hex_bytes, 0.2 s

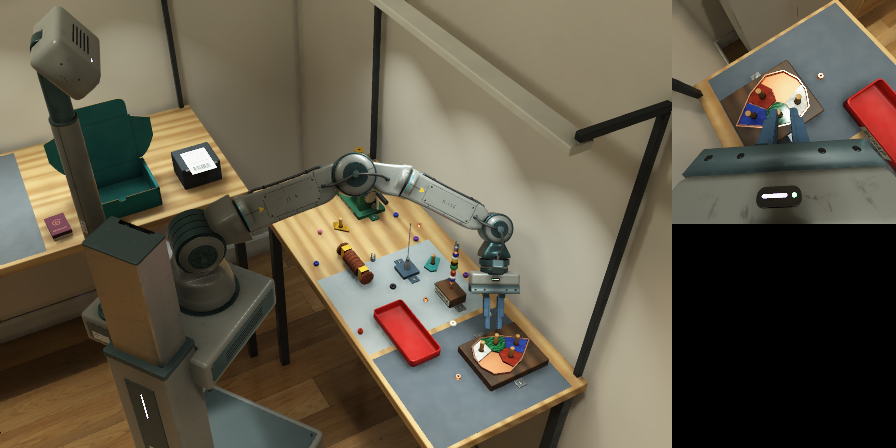R 360 1333 1170, -1 80 -60, -100 1 3, 17. Base. Camera 1417, 0 66 75, 100 0 0

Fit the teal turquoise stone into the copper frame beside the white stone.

89D95064483681A7CCD95800800800
